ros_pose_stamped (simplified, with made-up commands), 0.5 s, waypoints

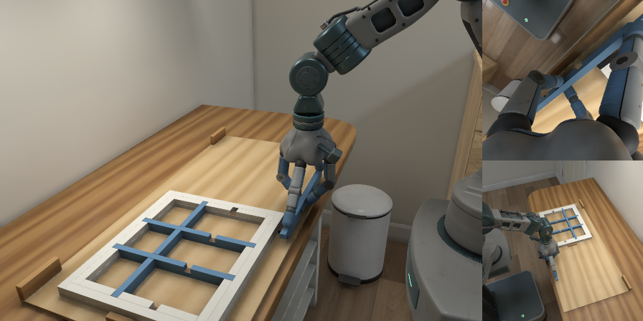R 376 -124 34, 0 0 -100, 100 -8 0, 5, tips 0 -10 155, 121 0 141, 0 14 156, -122 0 140. Camera 245 628 481, 31 -85 -43, -95 -32 -3
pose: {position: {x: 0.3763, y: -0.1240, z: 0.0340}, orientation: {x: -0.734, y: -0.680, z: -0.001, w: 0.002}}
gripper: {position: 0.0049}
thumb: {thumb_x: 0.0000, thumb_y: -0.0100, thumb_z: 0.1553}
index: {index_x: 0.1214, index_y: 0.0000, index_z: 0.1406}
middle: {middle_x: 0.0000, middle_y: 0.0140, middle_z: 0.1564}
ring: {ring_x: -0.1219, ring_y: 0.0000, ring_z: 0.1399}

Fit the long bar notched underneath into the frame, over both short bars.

pose: {position: {x: 0.3995, y: -0.0889, z: 0.0695}, orientation: {x: -0.739, y: -0.674, z: -0.001, w: 0.002}}
gripper: {position: 0.0000}
thumb: {thumb_x: 0.0000, thumb_y: 0.0160, thumb_z: 0.1364}
index: {index_x: 0.1140, index_y: 0.0000, index_z: 0.1464}
middle: {middle_x: 0.0000, middle_y: -0.0264, middle_z: 0.1218}
ring: {ring_x: -0.1143, ring_y: 0.0000, ring_z: 0.1462}
